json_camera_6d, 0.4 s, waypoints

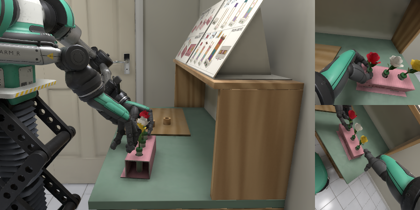R -119 98 572, -15 97 17, 86 4 52, 0, tips 64 96 80, 21 63 125, -2 93 117, -13 90 122, -32 88 110. L -41 96 832, 20 87 -45, -95 6 -30, 8, tips 15 -28 124, 16 -57 125, 6 -45 63, -10 -43 56, -22 -41 51. Base. Camera 1136, 1 -97 -24
{"right": {"position": [-0.119, 0.098, 0.572], "rotation": [-0.496, -0.221, 0.840, 0.856, 0.040, 0.516], "gripper": 0.000, "thumb": [0.064, 0.096, 0.080], "index": [0.021, 0.063, 0.125], "middle": [-0.002, 0.093, 0.117], "ring": [-0.013, 0.090, 0.122], "little": [-0.032, 0.088, 0.110]}, "left": {"position": [-0.041, 0.096, 0.832], "rotation": [0.232, -0.494, -0.838, -0.951, 0.064, -0.301], "gripper": 0.008, "thumb": [0.015, -0.028, 0.124], "index": [0.016, -0.057, 0.125], "middle": [0.006, -0.045, 0.063], "ring": [-0.010, -0.043, 0.056], "little": [-0.022, -0.041, 0.051]}, "base": [0.000, 0.000, 0.000]}

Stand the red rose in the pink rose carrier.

{"right": {"position": [-0.119, 0.098, 0.572], "rotation": [-0.496, -0.221, 0.840, 0.856, 0.040, 0.516], "gripper": 0.000, "thumb": [0.064, 0.096, 0.080], "index": [0.021, 0.063, 0.125], "middle": [-0.003, 0.092, 0.117], "ring": [-0.013, 0.090, 0.122], "little": [-0.032, 0.091, 0.109]}, "left": {"position": [-0.042, 0.101, 0.833], "rotation": [0.233, -0.493, -0.838, -0.951, 0.064, -0.301], "gripper": 0.000, "thumb": [0.016, -0.042, 0.120], "index": [0.018, -0.043, 0.120], "middle": [0.006, -0.045, 0.063], "ring": [-0.010, -0.044, 0.055], "little": [-0.021, -0.041, 0.051]}, "base": [0.000, 0.000, 0.000]}
